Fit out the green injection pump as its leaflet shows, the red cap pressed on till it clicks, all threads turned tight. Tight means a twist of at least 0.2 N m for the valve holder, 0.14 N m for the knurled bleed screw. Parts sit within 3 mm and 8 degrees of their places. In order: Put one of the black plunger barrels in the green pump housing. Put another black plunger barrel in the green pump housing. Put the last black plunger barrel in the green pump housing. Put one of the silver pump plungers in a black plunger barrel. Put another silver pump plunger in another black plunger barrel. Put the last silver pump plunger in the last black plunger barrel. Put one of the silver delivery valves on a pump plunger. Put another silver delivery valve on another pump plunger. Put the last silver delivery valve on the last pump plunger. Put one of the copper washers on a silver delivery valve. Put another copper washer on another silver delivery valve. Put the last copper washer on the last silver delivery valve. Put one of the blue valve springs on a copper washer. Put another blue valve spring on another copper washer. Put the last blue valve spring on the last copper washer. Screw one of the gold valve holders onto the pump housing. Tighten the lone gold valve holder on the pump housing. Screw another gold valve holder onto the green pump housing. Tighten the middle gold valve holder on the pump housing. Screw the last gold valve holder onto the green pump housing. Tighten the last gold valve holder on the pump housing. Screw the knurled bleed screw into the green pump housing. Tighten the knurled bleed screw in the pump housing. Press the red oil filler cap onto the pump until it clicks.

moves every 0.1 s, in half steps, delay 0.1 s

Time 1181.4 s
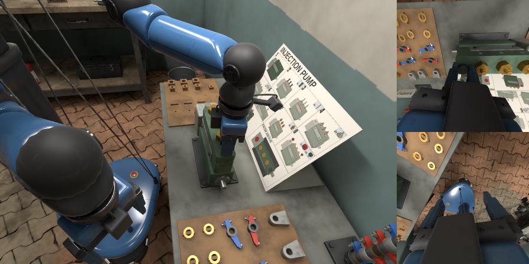C548 R466604281500600500445500417094e402568323 L520605331500600500523500597024e461540384

L498500499500556500500
L498500499500520500500
hold
hold
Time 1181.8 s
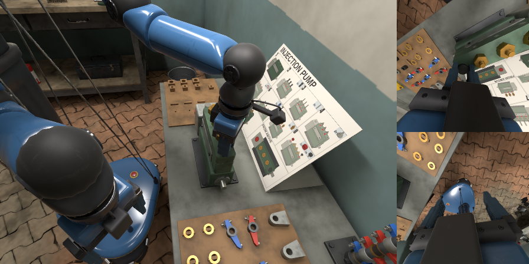C548 R466604281500600500445500417094e402568323 L520605331500600500547500588024e461540384

L497500501500500500510
L497500501500500500505
L498500499500498500500
hold
L500500500500492500500
L501500503500458500500
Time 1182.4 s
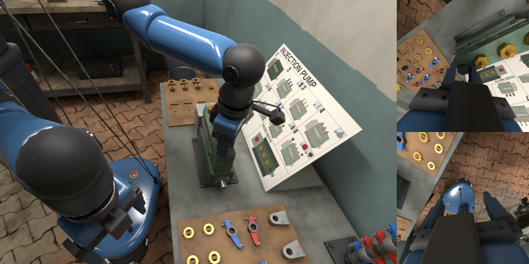C548 R466604281500600500445500417094e402568323 L520605331500600500546500589029e461540384

L502498501500422500500
R500500500 L500498500500402500500
L500500500500394500500
L500500500500390500500
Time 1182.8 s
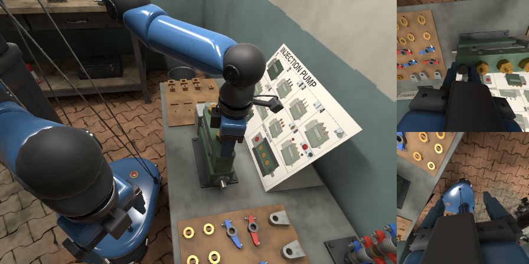C548 R466605281500600500445500417094e402568323 L520605331500600500488500599029e461540384

L500498500500390500500
L500498500500390500500
L499500502500390500500
L499500502500390500500
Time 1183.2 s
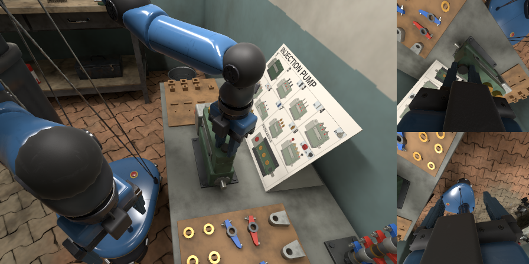C548 R466605281500600500445500417094e402568323 L520605331500600500413500549029e461541385

L500500500500390500500
L500500500500390500500
L498500499500390500500
L498500499500390500500
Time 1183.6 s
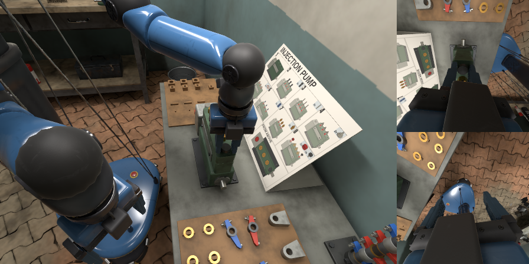C548 R466605281500600500445500417094e402568323 L520605331500600500402500478029e460541385

L500498500500390500500
L500498500500390500500
L500500500500390500500
L499500502500390500500
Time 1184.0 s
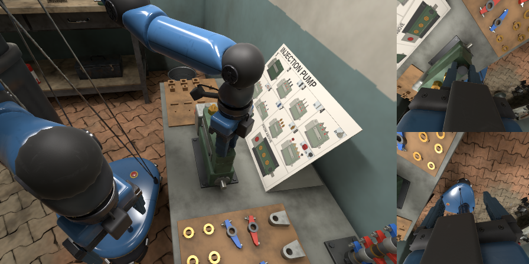C548 R466605281500600500445500417094e402568323 L520605331500600500460500408029e460540384

L499500502500390500500
L500500500500390500500
L500498500500390500500
L500498500500390500500
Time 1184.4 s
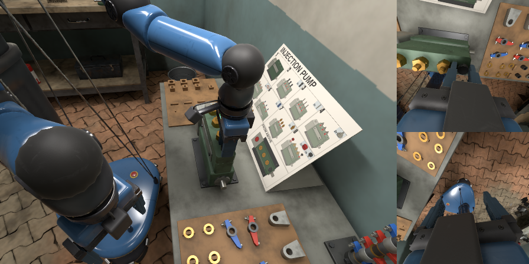C548 R466605281500600500445500417094e402568323 L520605331500600501542501409029e461540384

L500500500498390499500
L500500500498390499500
L500500500500390500500
L500498500500390500500
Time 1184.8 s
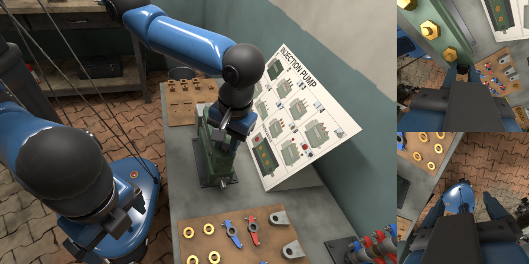C548 R466605281500600500445500417094e402568323 L520605331500600500592500460029e461540384

L500498500500390500500
L498500499500396500500
L500500500500408500500
L500500500500444500500
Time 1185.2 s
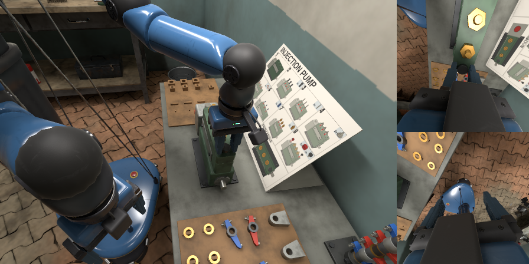C548 R466605281500600500445500417094e402568323 L520605331500600500589500546029e461540384

L500500500500480500500
hold
L500498500500500500485
hold
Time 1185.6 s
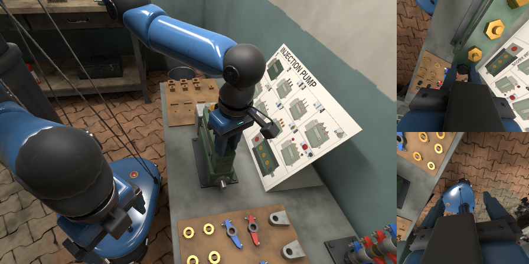C548 R466605281500600500445500417094e402568323 L520605331500600500584500554029e461540384

hold
hold
hold
hold
L499500502500508500500
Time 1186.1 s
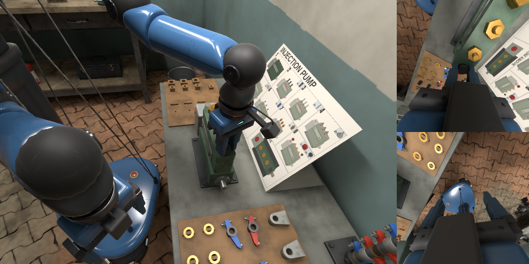C548 R466605281500600500445500417094e402568323 L520605331500600500584500554025e461540384

L499500502500542500500
L499500502500578500500
L499500502500598500500
L499500502500606500500
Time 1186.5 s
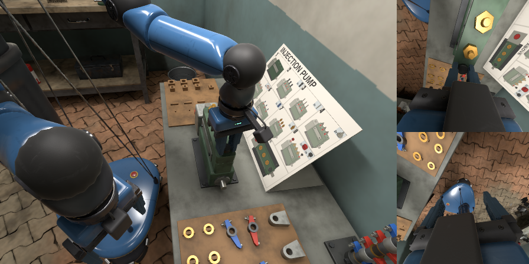C548 R466605280500600500445500417094e402568323 L520605331500600500599500516024e461540384

L499500502500610500500
L499500502500610500500
L500500500500610500500
L500500500500610500500
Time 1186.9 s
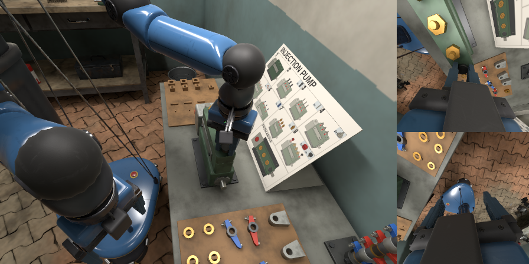C548 R466605280500600500445500417094e402568323 L520605331500600500578500438024e461540384

L500500500500610500500
L500500500500610500500
L500500500500610500500
L500500500500610500500
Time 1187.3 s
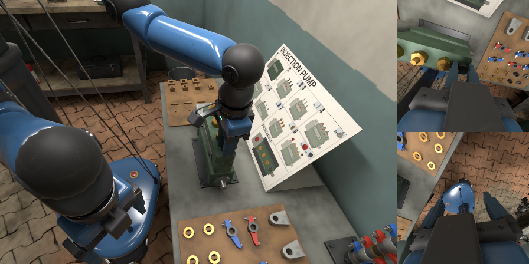C548 R466604281500600500445500417094e402568323 L520605331500600500506500400024e460541384

L500500500500610500500
L500500500500610500500
L500500500500612500500
L500500500500612500500
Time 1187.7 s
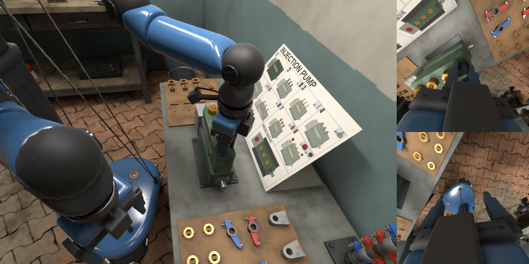C548 R466604281500600500445500417094e402568323 L520605331500600500430500429024e460541385

L500500500500610500500
L500500500500610500500
L500500500500610500500
L500500500500610500500
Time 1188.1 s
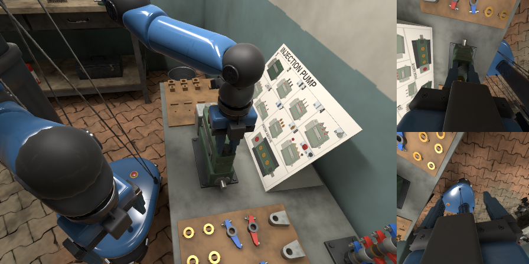C548 R466605281500600500445500417094e402568323 L520605331500600500400500505024e461541385

L500500500500610500500
L498500499500610500500
L498500499500610500500
L498500499500610500500
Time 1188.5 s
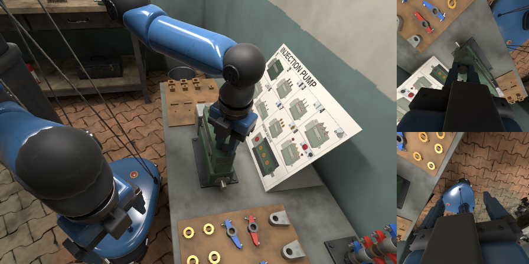C548 R466605281500600500445500417094e402568323 L520605331500600500436500577024e461540385

L498500499500610500500
L498500499500610500500
L498500499500604500500
L498500499500592500500
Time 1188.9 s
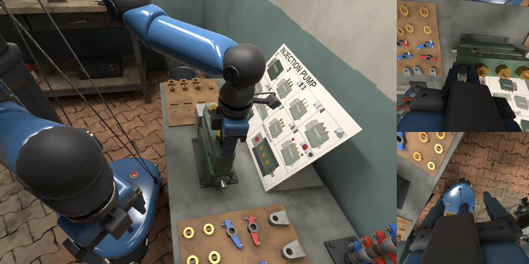C548 R466605281500600500445500417094e402568323 L520605331500600500523500597024e461540384

L498500499500556500500
L498500499500520500500
hold
hold
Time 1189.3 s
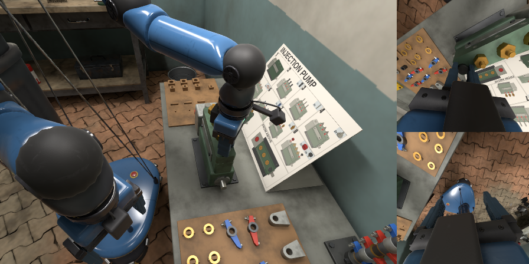C548 R466605281500600500445500417094e402568323 L520605331500600500547500588024e461540384

L497500501500500500510
L497500501500500500505
hold
L500500500
L500500500498498499500
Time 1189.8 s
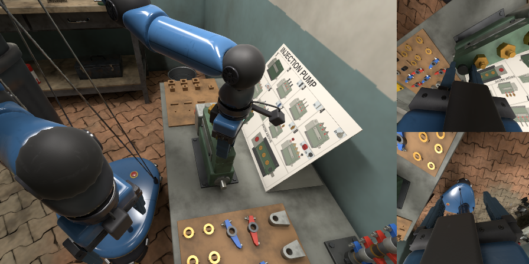C548 R466605281500600500445500417094e402568323 L520605331500600500547500588033e461540384

hold
L502500501500494500500
L502498501500466500500
L500498500500432500500
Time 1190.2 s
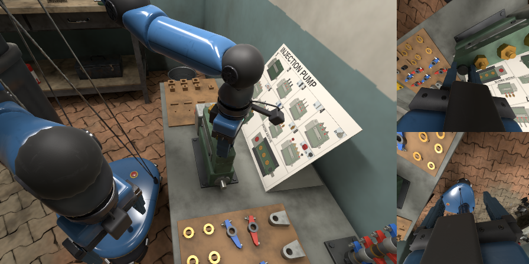C548 R466605281500600500445500417094e402568323 L520605331500600500537500593029e461541385

L498500499500408500500
L500500500500396500500
L500500500500390500500
L500498500500390500500
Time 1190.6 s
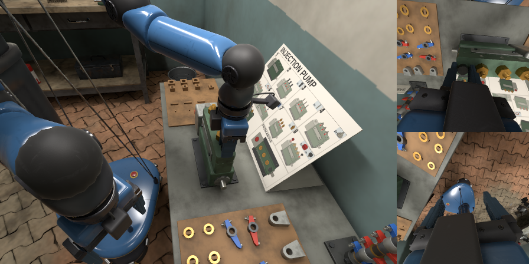C548 R466605281500600500445500417094e402568323 L520605331500600500473500596029e461541385

L500498500500390500500
L499500502500390500500
L499500502500390500500
L500500500500390500500
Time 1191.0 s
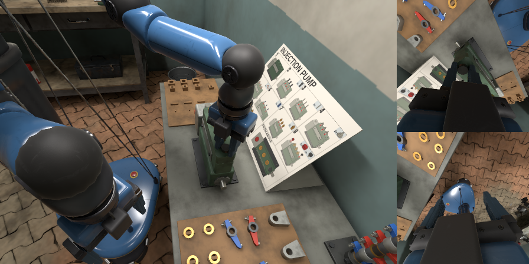C548 R466605281500600500445500417094e402568323 L520605331500600500410500544029e460541385

L500500500500390500500
L500498500500390500500
L500498500500390500500
L500500500500390500500
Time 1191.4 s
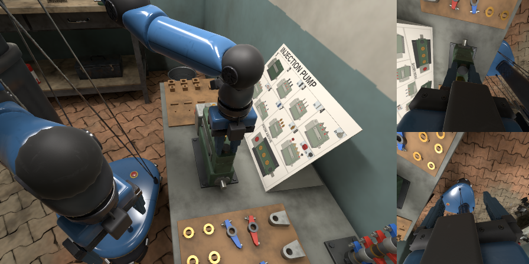C548 R466605281500600500445500417094e402568323 L520605331501600500407501463029e461540384

L498500499500390500500
L500498500500390500500
L500498500500390500500
L499500502498390499500
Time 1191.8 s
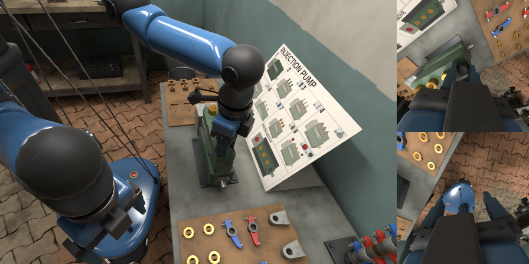C548 R466605281500600500445500417094e402568323 L520605331500600501465501406029e461540384

L500500500498390499500
L500500500500390500500
L500500500500390500500
L498500499500390500500
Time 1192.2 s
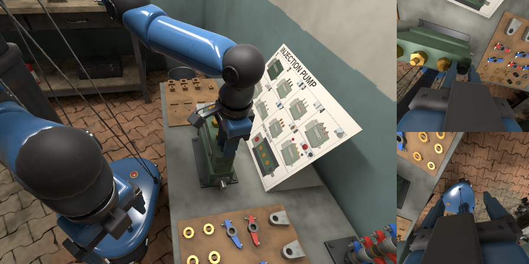C548 R466604281500600500445500417094e402568323 L520605331500600501547500411029e461540384

L500498500500390500500
L500498500500392500500
L499500502498402499500
L499500502498418499500
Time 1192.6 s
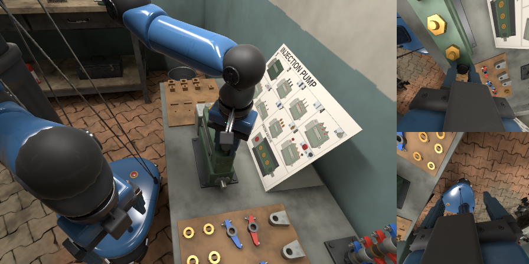C548 R466605281500600500445500417094e402568323 L520605331500600500598500482029e461540384

L500500500500452500500
L500500500500484500500
hold
L498500499500500500485
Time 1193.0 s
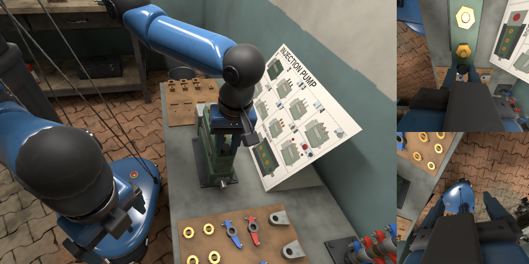C548 R466605281500600500445500417094e402568323 L520606331500600500600500504029e461541385

hold
L500498500
hold
hold
